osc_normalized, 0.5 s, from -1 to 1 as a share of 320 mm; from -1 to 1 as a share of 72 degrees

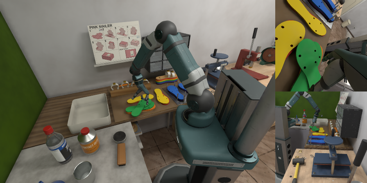R 369 -275 996, 37 27 -89, -93 6 -37, 70, tips 15 -11 123, 15 104 124, 7 44 74. Base. Camera 261 499 1581, 13 -83 -54, -99 -12 -6

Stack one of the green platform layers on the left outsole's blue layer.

[-0.025, -0.046, 0.036, -0.105, -0.251, 0.518, -0.46, 0.000, 0.000, 0.000, 0.000, 0.000, 0.000, 0.000, 0.000, 0.000, 0.000, 0.000, 0.000]
